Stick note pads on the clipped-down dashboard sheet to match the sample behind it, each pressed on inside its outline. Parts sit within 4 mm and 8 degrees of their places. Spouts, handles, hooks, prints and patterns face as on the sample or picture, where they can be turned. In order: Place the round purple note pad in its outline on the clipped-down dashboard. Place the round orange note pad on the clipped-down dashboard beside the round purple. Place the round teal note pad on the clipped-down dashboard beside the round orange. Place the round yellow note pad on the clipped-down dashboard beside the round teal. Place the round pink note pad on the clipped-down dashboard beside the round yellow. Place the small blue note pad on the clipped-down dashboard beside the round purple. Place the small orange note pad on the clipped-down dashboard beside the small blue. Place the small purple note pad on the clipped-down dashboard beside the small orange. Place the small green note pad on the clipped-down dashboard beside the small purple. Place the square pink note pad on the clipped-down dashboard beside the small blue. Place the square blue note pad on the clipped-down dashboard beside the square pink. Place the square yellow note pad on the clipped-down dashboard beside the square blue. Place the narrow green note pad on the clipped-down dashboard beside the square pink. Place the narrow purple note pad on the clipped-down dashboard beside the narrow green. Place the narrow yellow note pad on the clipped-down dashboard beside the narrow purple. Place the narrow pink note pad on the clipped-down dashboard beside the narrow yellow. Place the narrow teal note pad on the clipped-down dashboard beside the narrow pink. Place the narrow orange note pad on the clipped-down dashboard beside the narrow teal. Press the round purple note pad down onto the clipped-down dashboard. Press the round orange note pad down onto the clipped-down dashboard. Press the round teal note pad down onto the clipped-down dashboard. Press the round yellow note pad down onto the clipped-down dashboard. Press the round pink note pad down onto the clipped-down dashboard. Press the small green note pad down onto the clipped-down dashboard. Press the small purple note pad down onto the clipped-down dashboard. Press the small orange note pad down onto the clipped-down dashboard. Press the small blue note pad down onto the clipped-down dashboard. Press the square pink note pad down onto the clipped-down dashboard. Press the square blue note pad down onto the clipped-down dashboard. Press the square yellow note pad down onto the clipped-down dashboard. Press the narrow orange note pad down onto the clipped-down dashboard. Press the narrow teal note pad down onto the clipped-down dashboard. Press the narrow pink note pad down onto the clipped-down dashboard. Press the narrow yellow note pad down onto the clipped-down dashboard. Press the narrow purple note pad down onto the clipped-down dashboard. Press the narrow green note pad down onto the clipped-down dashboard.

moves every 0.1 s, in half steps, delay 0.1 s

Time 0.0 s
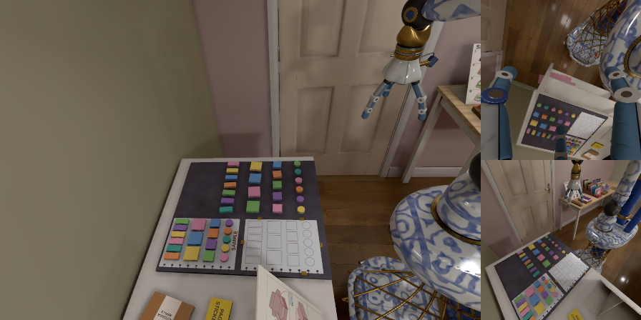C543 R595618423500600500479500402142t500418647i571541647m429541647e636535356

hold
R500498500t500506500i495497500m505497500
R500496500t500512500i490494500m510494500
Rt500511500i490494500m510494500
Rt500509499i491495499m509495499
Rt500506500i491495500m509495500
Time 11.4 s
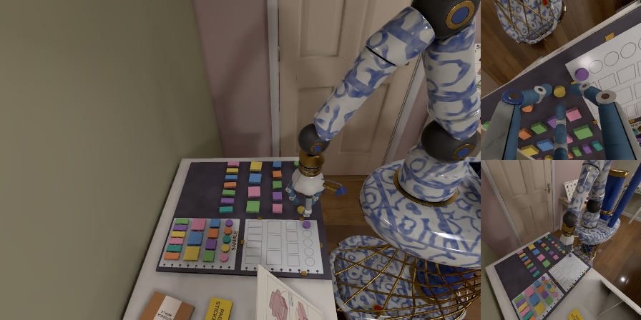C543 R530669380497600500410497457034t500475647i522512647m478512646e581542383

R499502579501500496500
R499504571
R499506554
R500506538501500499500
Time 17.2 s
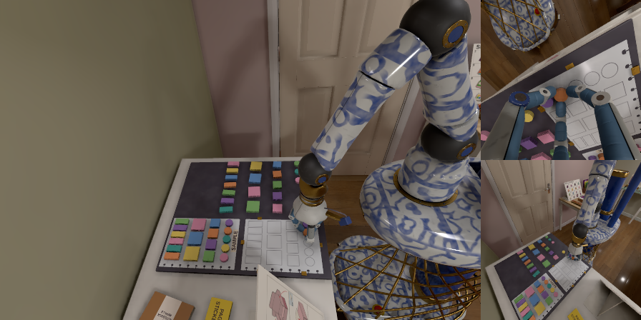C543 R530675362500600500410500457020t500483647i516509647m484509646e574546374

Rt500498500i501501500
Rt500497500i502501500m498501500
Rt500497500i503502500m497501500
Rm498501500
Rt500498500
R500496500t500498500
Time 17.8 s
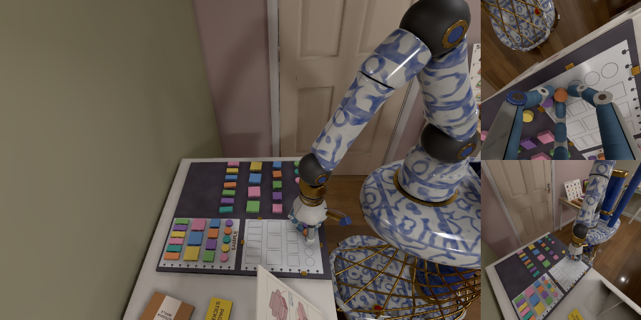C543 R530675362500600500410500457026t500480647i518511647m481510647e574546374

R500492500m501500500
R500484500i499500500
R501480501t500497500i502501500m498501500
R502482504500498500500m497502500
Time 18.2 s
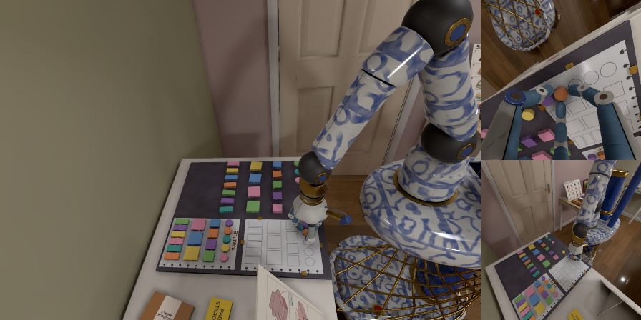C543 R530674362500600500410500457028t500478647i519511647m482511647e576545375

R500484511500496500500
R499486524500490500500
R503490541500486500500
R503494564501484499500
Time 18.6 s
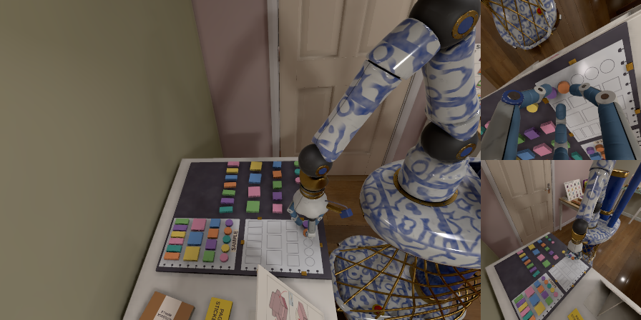C543 R530670364500600500412500453033t500475647i521512647m479512647e579543377

R502496579501482499500
R502496590500480500500
R503498599500480500500
R504498600500480500500
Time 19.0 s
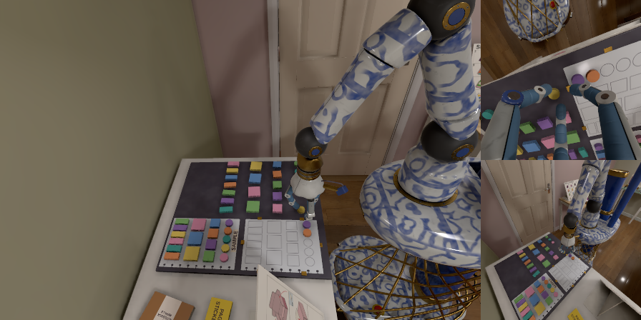C543 R530669380500600500419500442033t500475647i521512647m479513647e580542384

R504500600501478499500
R504502600503478500500
R503504599503480500500
R504504592500480500500
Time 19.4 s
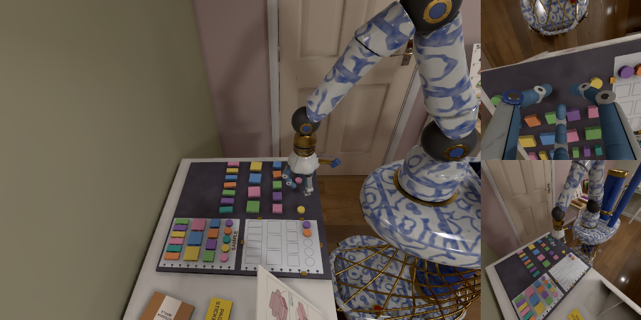C543 R531669402500600499429500430033t500475647i521512647m479513647e580542393

R504504583500480500500
R503506564503482500500
R501506545503486500500
R502504527501492501500e493504507
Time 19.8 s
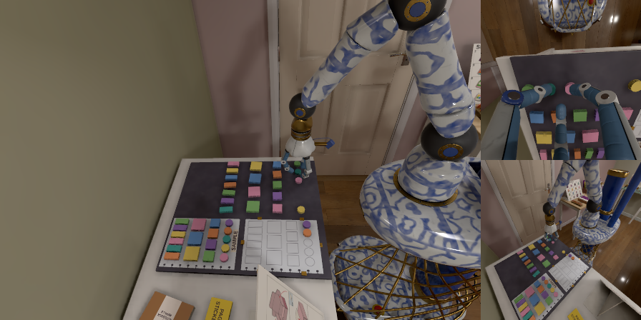C543 R531670419500600499440500420033t500475647i521512647m479513647e579544402

R502504516500496500500e494502500
R500502506
hold
hold
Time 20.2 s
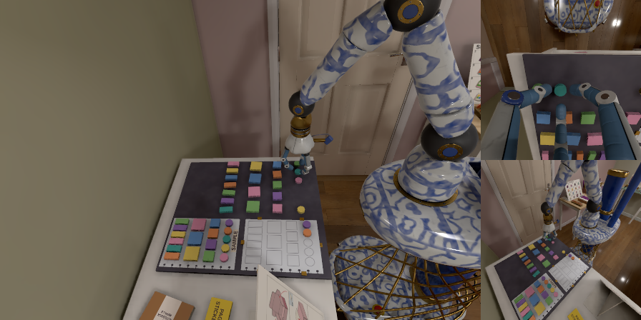C543 R532671423500600499443500418033t500475647i521512647m479513647e578545403

R500500500
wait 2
R499508499
R499516499500502500500
R497518500
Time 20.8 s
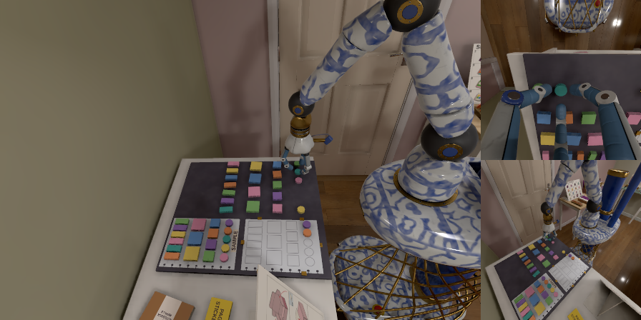C543 R532672423500600500443500418033t500475647i521512647m479513647e577545403

R499516499t500503500i497498500m502498500
R500514500t500506500i495497500m504497500
R500510500m504497500
Rt500506500i495497500m505498500
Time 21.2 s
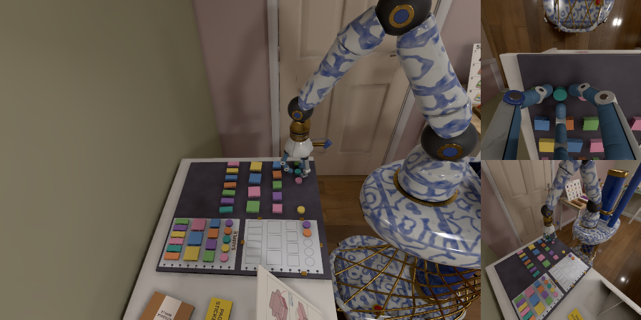C543 R531675423500600500442500418030t500477647i520511647m479512647e575547404

Rt500502500m505498500
Rt500502499i498499499m502500499
Rt500503499i495498498m503498499
hold
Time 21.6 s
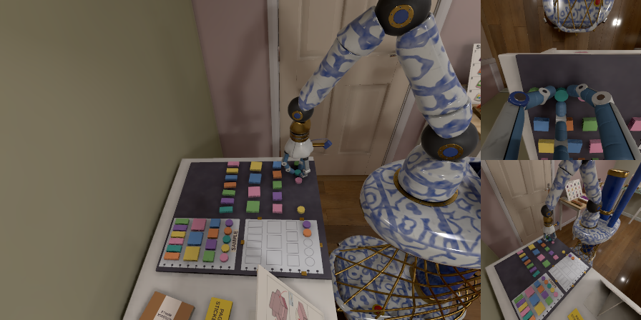C543 R531676423500600499443500418022t500482647i517510647m484509647e575547404

hold
Ri497498499
R501500501
Rm501498499
R499498501
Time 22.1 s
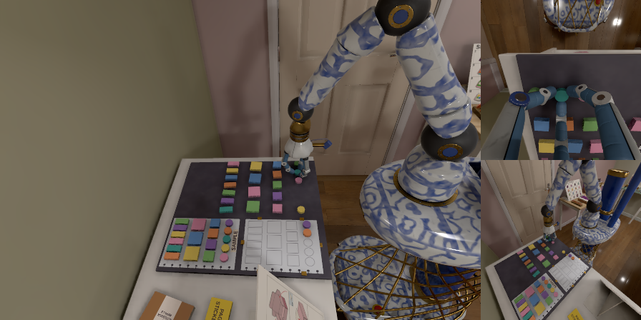C543 R531676423500600500443500418020t500483647i516509647m485510647e575547404

R499492501
R501482499500502500500
R501476493500504500500
R499476480500508500500
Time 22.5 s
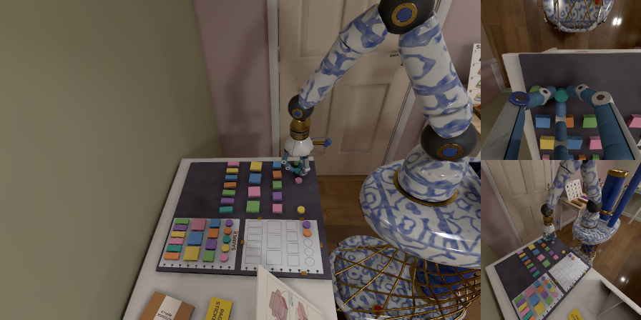C543 R531673423500600500442500419020t500483647i516509647m484509646e576546404

R498480465500512500500
R498486443500514500500
R497490425500516500500
R496494411500518500500
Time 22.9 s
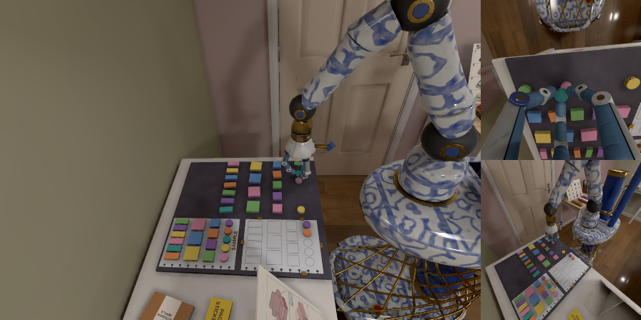C543 R531669414500600500435500424020t500483647i516509647m484509646e579543399

R496496405500518500500
R497498404500518500500
R496500405497518500500
R496500405497518500500
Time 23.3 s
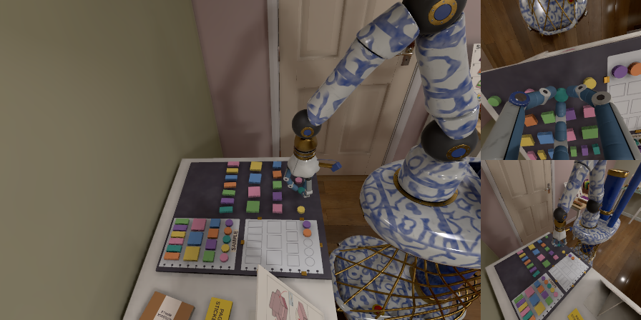C543 R530669393500600501425501434020t500483647i516509647m484509646e580542390

R497500404500518500500
R496502402500518500500
R496504405497518500500
R498506412497516500500
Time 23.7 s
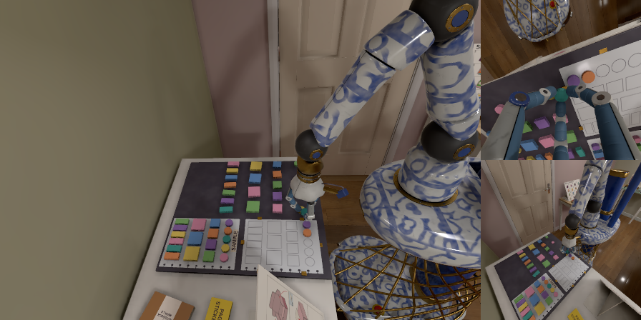C543 R530669373500600501417501445020t500483647i516509647m484509646e580542381

R498506421499516501500
R497506439499514501500
R499506458499512499500
R499506475499508499500
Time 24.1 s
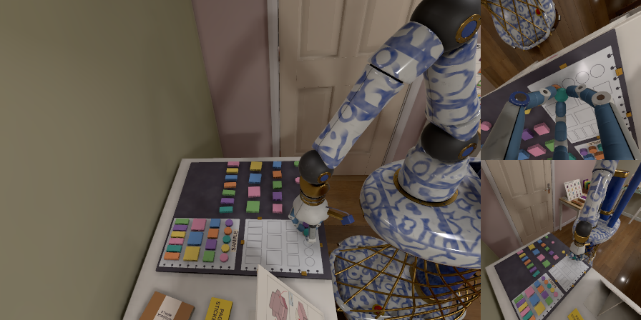C543 R529671358500600500411500454020t500483647i516509647m484509646e578544374

R500504486499504501500
R500502494
R500502497
hold
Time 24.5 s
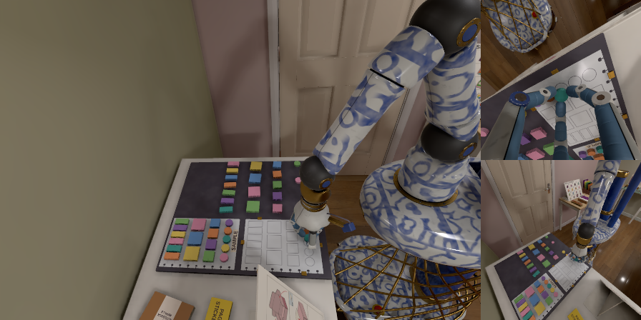C543 R529671355500600500410500457020t500483647i516509647m484509646e577545372

hold
hold
R501508501
R501514501
R500516500m502500499
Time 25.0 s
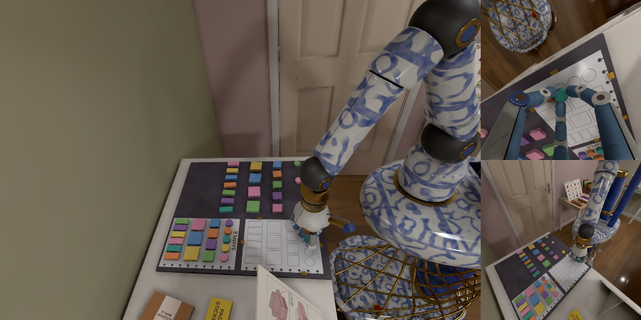C543 R529672355500600500410500457020t500483647i516509647m484509646e576545372

R500514500
R500510500
R500508500i499499500
R500502500t500501500m500499500
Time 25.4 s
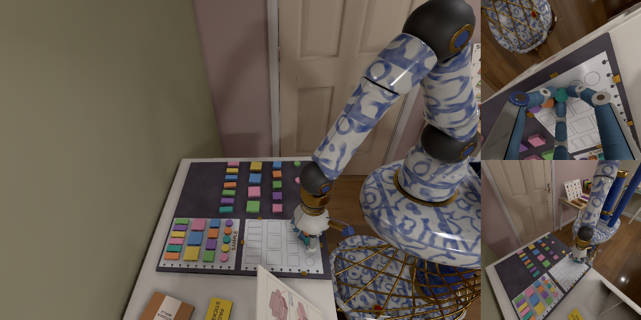C543 R529675355500600500410500457020t500483647i516509647m484510646e574547371

Rt500499500i501500500m499500500
Rt500498500i501501500m499501500
Rt500497500i502501500m498501500
Rt500497500i503501500m498501500
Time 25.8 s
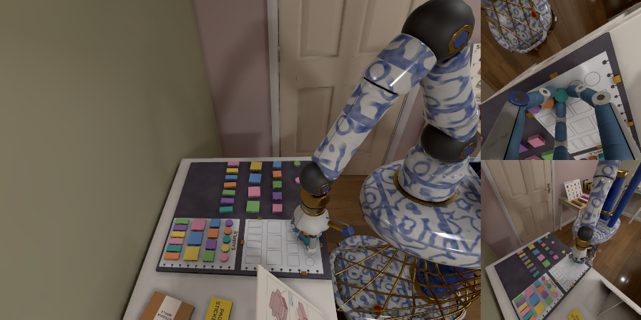C543 R529675355500600500410500457021t500482647i517509647m483510646e574547371

R500500500t500497500i503501500
Ri503502500m500501500
Rt500498501m501500500
R500496500i501501500
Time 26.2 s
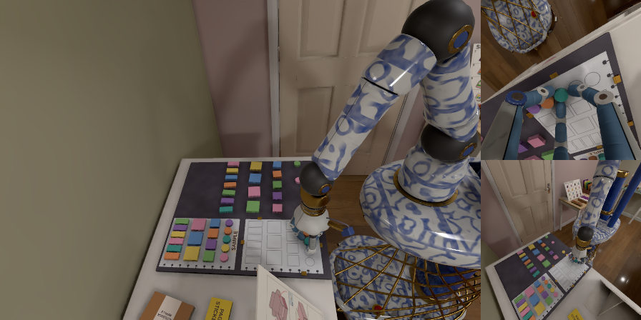C543 R529676355500600500410500457026t500480646i519510646m482511646e574547371

R500492500
R500486500t500499500i499499500m499500500
R500480500t500497499i501501500m497501500
R500480503500496500500i502501500m496502500
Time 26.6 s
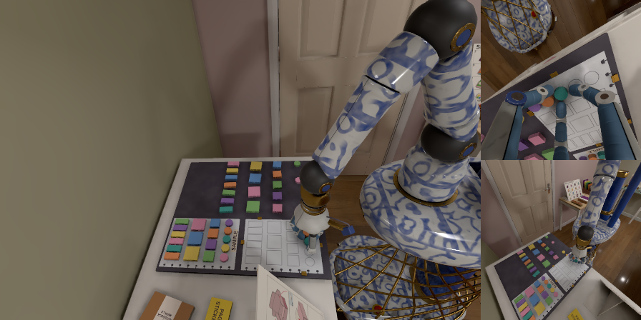C543 R529674355500600500410500457027t500478647i520511646m483511646e575546371

R500484508500490500500
R499488518501482499500t500499500
R499490530501474499500
R498492542500468500500
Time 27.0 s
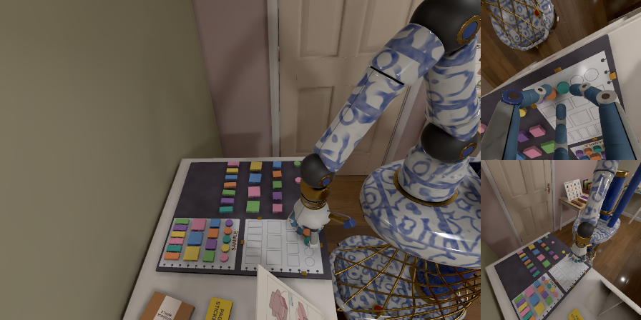C543 R529671356500600500412500452033t500476646i521512646m479512646e578544373

R499496554500464500500
R497500564500462500500
R498502567500460500500
R497502564500460500500
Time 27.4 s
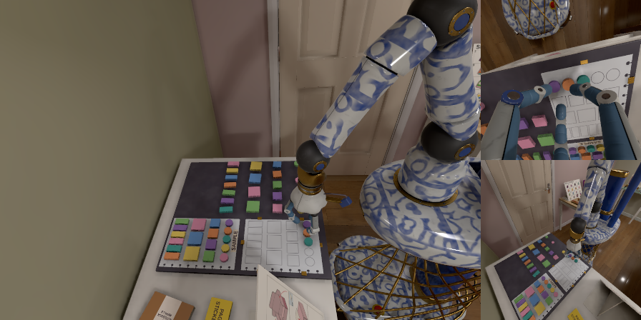C543 R529670367500600500429500430033t500475646i522512646m479513646e578543380

R499504557501462499500
R500506544501468499500
R498506531500474500500
R499506518501484501500
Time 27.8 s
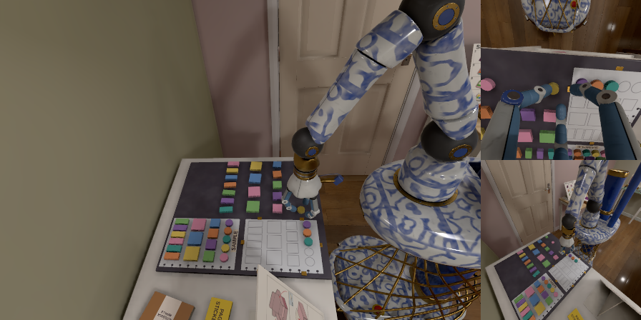C543 R528670379500600500451500413033t500475646i522512646m479513646e577543386

R500504511501492501500
R502502504500496500500
R500500503
hold
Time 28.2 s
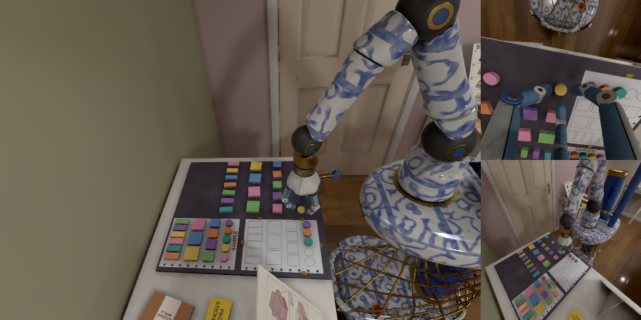C543 R528671382500600500458500409033t500475646i522512646m479513646e577544388

hold
hold
R499508499
R499516499500502500500
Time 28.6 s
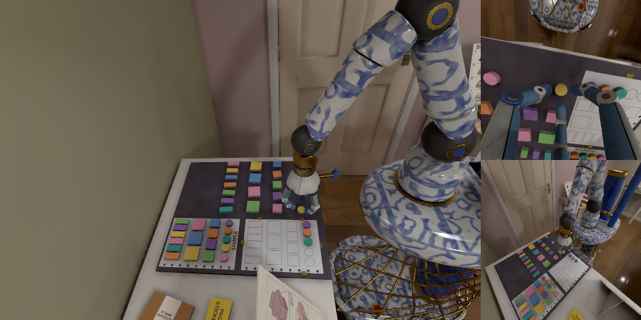C543 R528671382500600500458500409033t500475646i522512646m479513646e577544388

R499518499
R499516499t500502500i498499500m502499500
R500514500t500504500i493496500m504498500
R500510500t500504500i496498500
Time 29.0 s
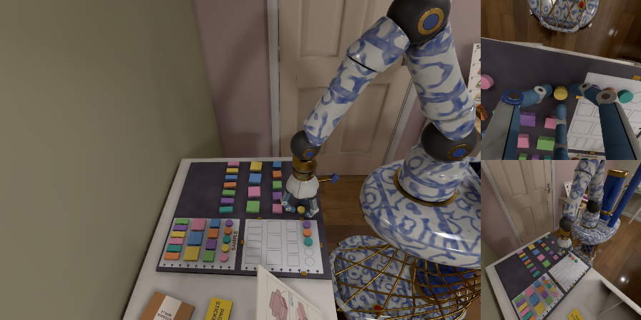C543 R528675382500600500458500409031t500476646i521512646m479512646e574545388

Rt500504500i496498500m504497500
Rt500504500i496498500m504498500
Rt500504500m504497500
Rt500499500i497499500m502499500
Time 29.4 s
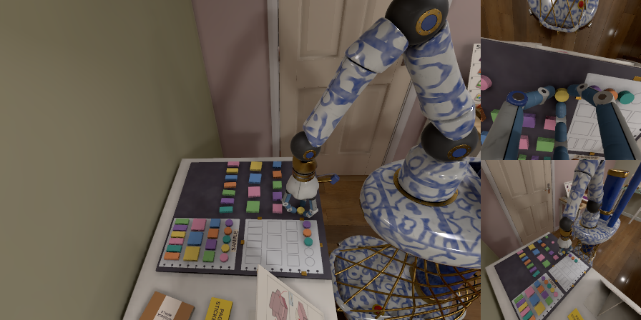C543 R528676382500600499458499409023t500482646i518510647m483510647e573546388

Rt500501500i496498499m502499499
Rm502499499
Rm502499499
R499502501
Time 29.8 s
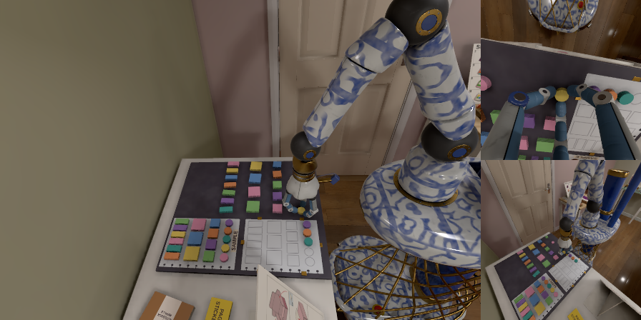C543 R528676382500600499458499409021t500482646i518510647m484509646e573546388

Rt500501499
hold
R499498501m502499499
R499492501
R500482500501506501500
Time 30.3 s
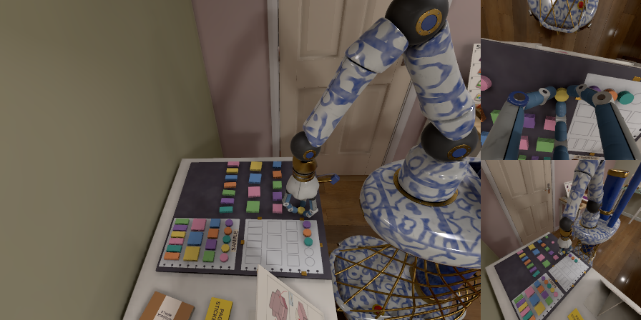C543 R528676382500600499458499409020t500483646i517509647m484509646e573546388

R500474494500512500500
R501476482500518500500
R499482466500524500500
R501488446500532500500
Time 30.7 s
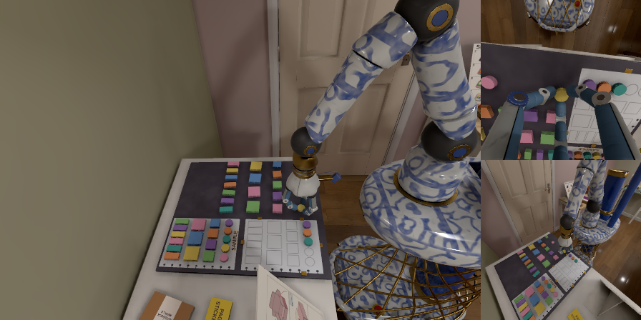C543 R528671380500600500450500413020t500483646i517509647m485509646e577544387

R501492429500538500500
R501496418500538500500
R501500415500538500500
R501504421499538499500
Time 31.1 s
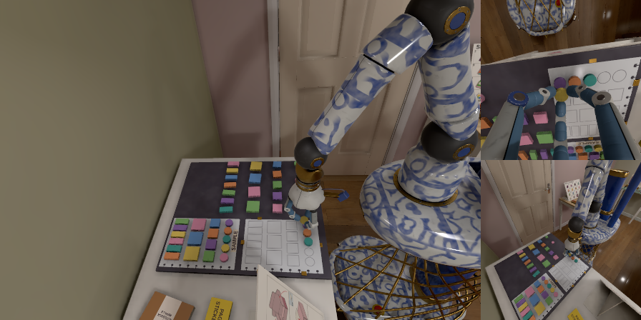C543 R528669369500600500432500426020t500483646i517509647m485509646e578543379

R501506429497538500500
R501508446499532501500t500501500
R500506462500524500500
R501504476500516500500
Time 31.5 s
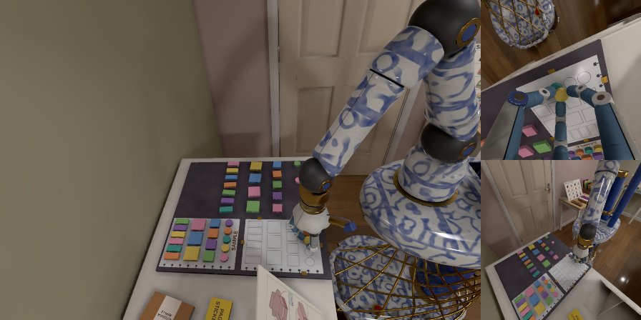C543 R528671351500600500413500450020t500482646i517509647m485509646e577545371

R501504487499508501500
hold
R499502499
R500502500499500499500
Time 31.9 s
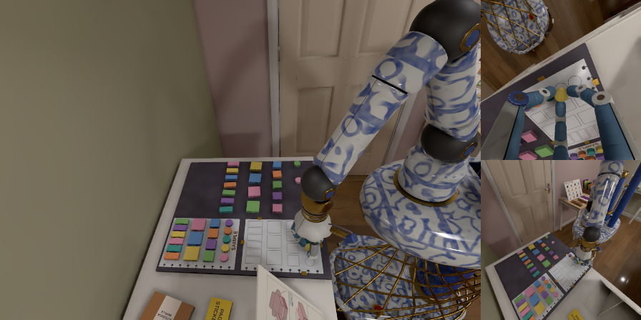C543 R529671348499600500410500457020t500482646i517509647m485509646e576546369

hold
R500500500500500500500
hold
hold
